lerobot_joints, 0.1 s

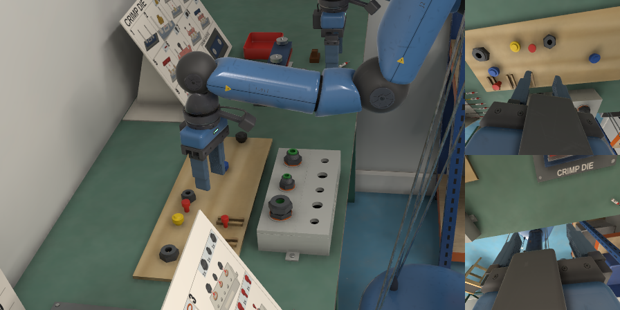R joints -14 -16 130 0 -114 14, 315 -158 130, 0 0 -100, 0 -100 0, 94. L joints 5 14 89 0 -102 -23, 516 256 80, 0 0 -100, -30 -95 0, 46. Torso joints 810. Base. Camera 181 1307 857, 22 -80 -55, -97 -21 -8
{"right_j1.pos": -13.7, "right_j2.pos": -15.8, "right_j3.pos": 130.0, "right_j4.pos": 0.0, "right_j5.pos": -114.2, "right_j6.pos": 13.7, "right_grip.pos": 100, "left_j1.pos": 5.2, "left_j2.pos": 13.6, "left_j3.pos": 88.6, "left_j4.pos": -0.1, "left_j5.pos": -102.4, "left_j6.pos": -22.8, "left_grip.pos": 49, "t1.pos": 810.2, "forward.pos": 0.0, "left.pos": 0.0, "turn_left.pos": 0.0}

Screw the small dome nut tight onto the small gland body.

{"right_j1.pos": -13.7, "right_j2.pos": -15.8, "right_j3.pos": 130.0, "right_j4.pos": 0.0, "right_j5.pos": -114.2, "right_j6.pos": 13.7, "right_grip.pos": 100, "left_j1.pos": 3.6, "left_j2.pos": 17.9, "left_j3.pos": 81.7, "left_j4.pos": -0.1, "left_j5.pos": -99.5, "left_j6.pos": 4.2, "left_grip.pos": 49, "t1.pos": 810.2, "forward.pos": 0.0, "left.pos": -0.2, "turn_left.pos": 0.0}
